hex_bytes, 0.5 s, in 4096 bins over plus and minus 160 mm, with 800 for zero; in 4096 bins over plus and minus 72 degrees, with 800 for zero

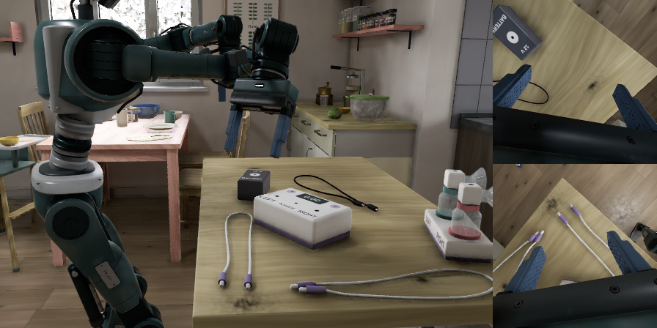R 12 155 746, -22 91 -36, -85 0 52, 83. L -49 123 1301, 0 100 0, -42 0 91, 110. Base. Camera 374, 0 24 97, 100 -1 0

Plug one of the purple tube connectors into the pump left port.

80867CCD596C9CC5E64F2800800800800800800000800800800
